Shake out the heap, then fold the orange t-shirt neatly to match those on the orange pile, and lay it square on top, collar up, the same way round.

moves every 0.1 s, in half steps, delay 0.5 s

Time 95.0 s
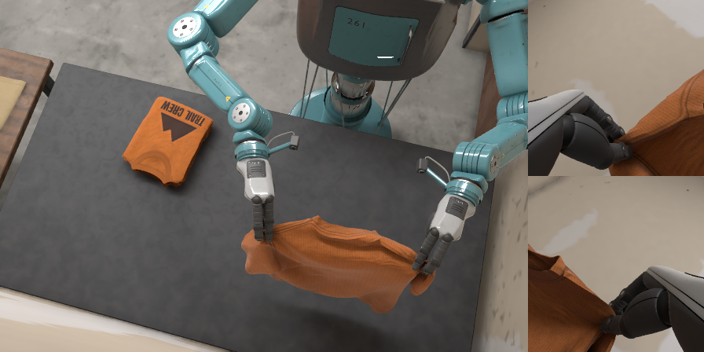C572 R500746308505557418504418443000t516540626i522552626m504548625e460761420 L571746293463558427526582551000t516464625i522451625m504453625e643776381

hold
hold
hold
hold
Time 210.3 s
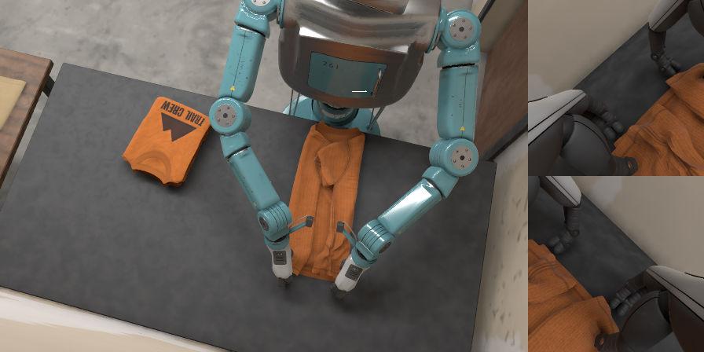C572 R514880312513599506496506400038t515520624i521574626m504573625e477815398 L550880305491599510537494593038t515480624i521427625m504427625e616818371

R500506508t500504500i500494500m500495500 L502502504t500495500i500504500m500504500
R500506508502500500500t500504500i500494500m500495500 L502502504502500500500t500495500i500504500m500504501
R500506508i500494500m500495500 L502502504t500495500i500504500m500504501
R500504506t500504500i500494499m500496500 L502502504t500495500i500504500m500504500
R500504506t500504500i500494499m500496500 L502504504t500495500i500504500m500505500
R500504508t500504500i500495500m500496500 L502504504t500495500i500504500m500505500
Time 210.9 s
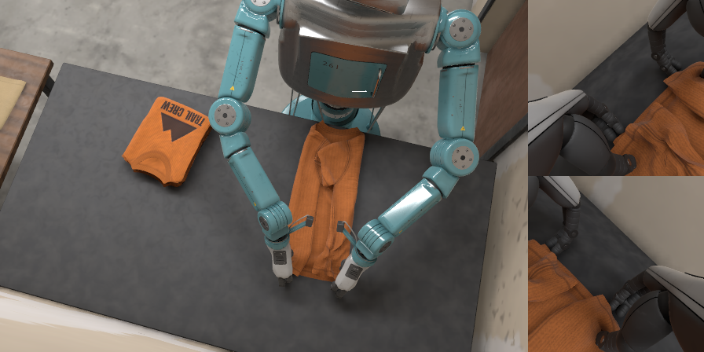C572 R514880312513599505496506400030t515524624i521569626m504569625e476816398 L550880305491599510537494593030t515475625i521431625m504431625e617818371

R498504508502500500500t500504500m500496500 L504504504t500495499i500505500m500504500
R500504506t500504500i500496500m500496500 L504504504t500494499i500505500m500505500
R500504506i500494500m500496501 L502504504t500495500i500505500m500505500
R500504506t500504501m500496501 L502504504i500505500
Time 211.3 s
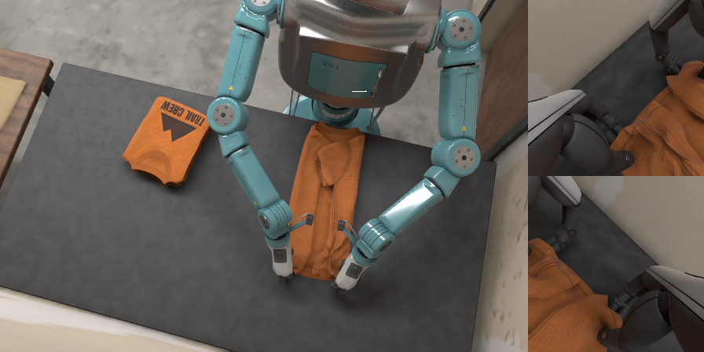C572 R514880313513599506496506400021t515527624i521562625m504564625e475816398 L550880306491599511538493592021t515471625i521435625m504435625e617818371

R500504506t500504500i500494499m500496500 L502504504t500496500i500506500m500505500
R500506506t500505500i500493499m500495500 L502504504t500494500i500506500m500505500
R500506506502498500500t500506500m500495500 L502504504t500494499i499507499m500505500e502496496
Ri500494499m500495500 Lt500493500i499508499m500506500
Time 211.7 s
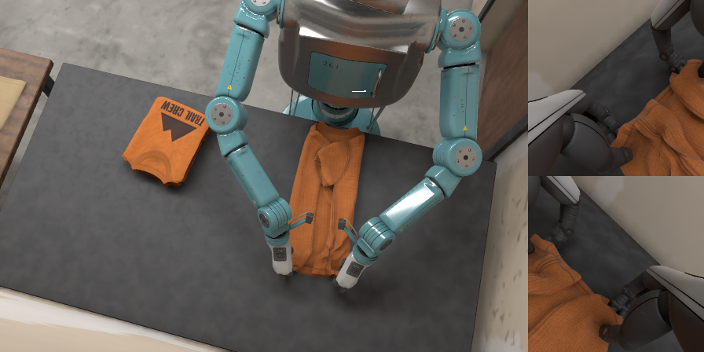C572 R514880315513599506496507400011t515532624i521558626m504559625e474816399 L551880307491599511537493592011t516466624i521440625m504441625e618819372

R498506502t500502499i500497499m500494499 Lt500497499i499506498m500506499
Rt500504499i500496499m500495499 Lt500495499m500502499
Rt500512496i499492497m500497498 Lt501487496i499509497m500504498
Rt501518494i499489495m500496497 Lt501481494i499513496m500505497
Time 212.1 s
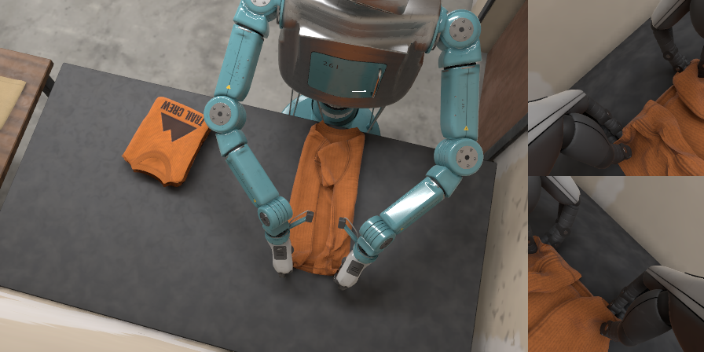C572 R514880316513599506496507400003t515536625i521553626m504555626e473816399 L551880308491599511537493592003t515463625i522444626m504446626e619819372

Rt501523492i498487494m501495496 Lt502478492i499515494m500507496
hold
hold
Rm500495498
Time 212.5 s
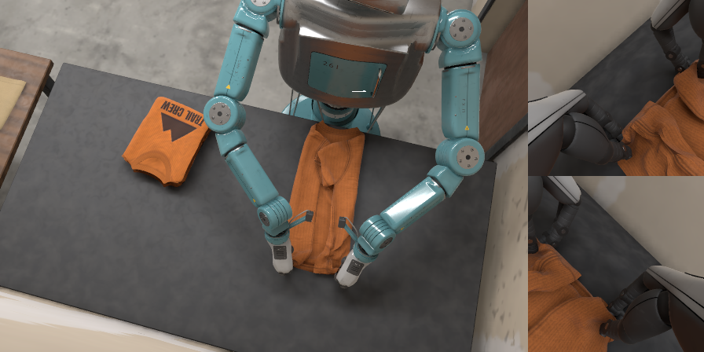C572 R514880316513599507497507400002t515535626i522552626m504551626e473816399 L551880308491599511537493592001t515463626i521446626m504449626e620818371

Lm501504498
hold
hold
R498498502498502500500 L502496502
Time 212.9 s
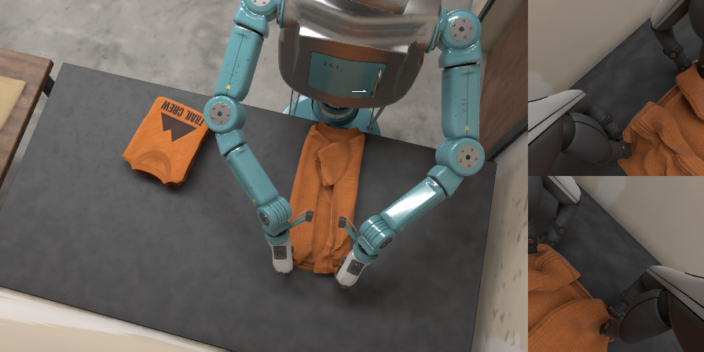C572 R514880316513599507497508400000t515536625i520550625m505551625e473816399 L551880308491599511537493592000t515461626i522447626m503451625e620818371

R500484508 L502482506498498500500
R501464514494500502500 L503462512496498500500
R505444520492500502500 L503444520494500502500
R506438528490500501500e455478513 L504438526490502503500
R506438532488498501500e453478517 L506440532488502505500
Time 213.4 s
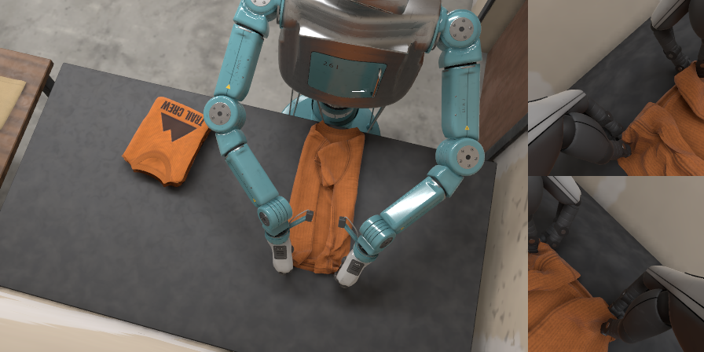C572 R514880316513599507497508400000t515537625i520552626m504551625e473816399 L551880308491599511537493592000t516461625i523447626m504451624e620818371

R506442536486496499500e455484519 L508442537488502505500
R508444541486498499500e457486521 L508444541488504505500
R506450540488498499500 L506450538490504505500
R506458536490498499500 L506458534492502504500
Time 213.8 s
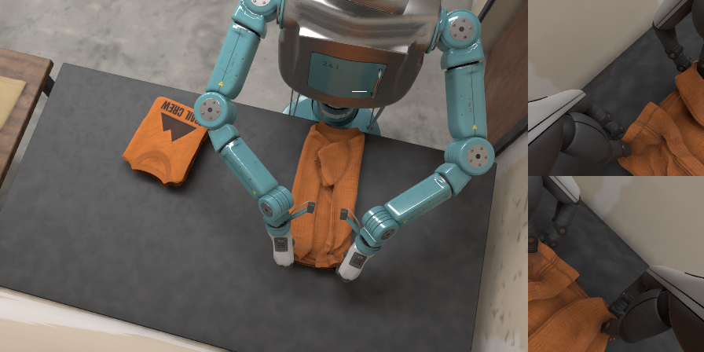C572 R515871319512599502496503400000t515537625i520552626m504551625e467814401 L551871312490599507537497593000t516461625i523447626m504452624e625816371

R504470528492498500500 L504468528492502504500
R505480522494498502500 L503478522
R503488514 L501488514498502502500
hold
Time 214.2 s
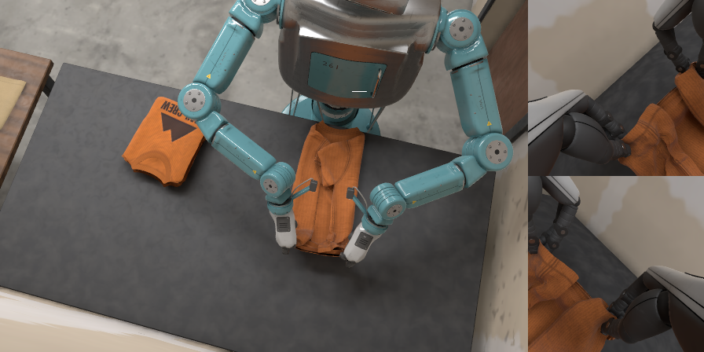C572 R516859327512599492498492400000t515537625i520552626m504551625e457811405 L553859319486599498539507592000t516460625i523447626m504452624e635814372

L500500502500500500500
hold
hold
hold
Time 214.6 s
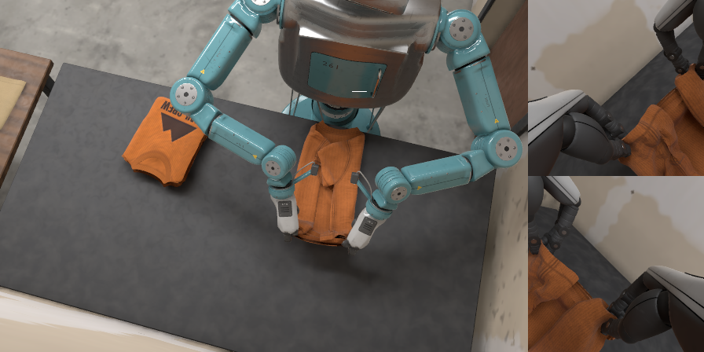C572 R517852333512598486500486401000t515537625i520552626m504550625e453809408 L554852325484598493540513591000t516460625i523447626m504452624e641813374

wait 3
B495500500
B485500500
B472500500
R502496506 B461500500
B452500500
B445500500
